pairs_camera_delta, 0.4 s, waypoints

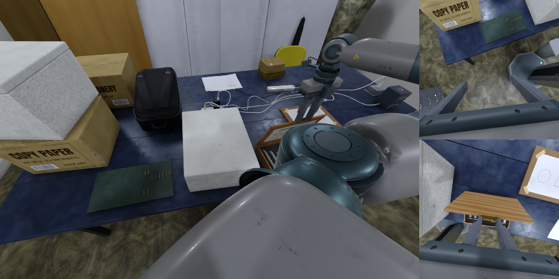R 390 -86 639, 3 70 71, 96 -22 17, 40. L -521 316 179, 1 36 93, 100 1 -1, 128. Base. Head -45 52. Camera 1450, 0 -62 -78

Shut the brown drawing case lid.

R: position x=+19 y=+67 z=-19 rotation rx=-1.0 ry=+0.0 rz=+0.0 grip=-5 | L: position x=+0 y=+0 z=+0 rotation rx=+0.1 ry=+0.0 rz=+0.0 | base forward=+0 left=+0 turn_left=+0.0 | head pan=+0.1 tilt=-0.1
